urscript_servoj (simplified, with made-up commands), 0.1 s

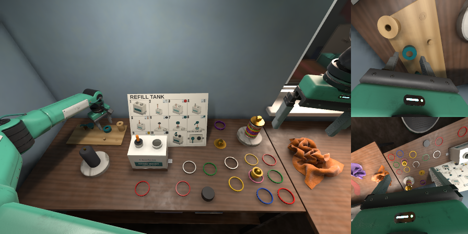R joints 106 57 -79 125 -69 104 -107, 429 -239 473, 0 0 -100, 1 100 0, 110. L joints 60 50 -75 56 -102 73 -110, 663 537 65, -1 1 -100, -91 42 1, 60. Torso joints 736. Base. Camera 135 16 749, 69 13 -71, 18 -98 0
right: servoj([1.8428, 0.9889, -1.3740, 2.1850, -1.2006, 1.8190, -1.8760])
right: rq_move(0)
left: servoj([1.0553, 0.8804, -1.3076, 0.9834, -1.7765, 1.2795, -1.9142])
left: rq_move(116)
set_torso([0.736])
set_base([0.000, 0.000, 0.0000])

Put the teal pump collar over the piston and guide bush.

left: servoj([1.0524, 0.8772, -1.3076, 0.9761, -1.7760, 1.2753, -1.9187])
set_base([0.000, 0.000, -0.0002])
